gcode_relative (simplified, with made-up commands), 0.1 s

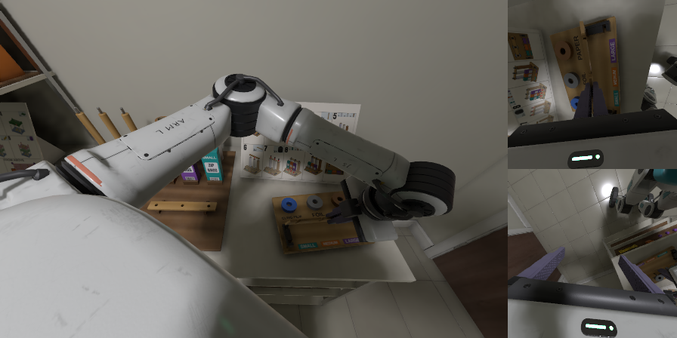R 340 -390 311, 0 0 -100, 0 100 0, 128. L 456 -4 94, 24 24 -94, -73 -60 -34, 5. Base. Head 34 45. Camera 137 45 525, 59 39 -71, 56 -83 0

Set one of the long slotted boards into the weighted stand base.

T2 G91 G1 X-0.5 Y0.7 Z-3.0 A0.0 B0.0 C0.5 S0.2
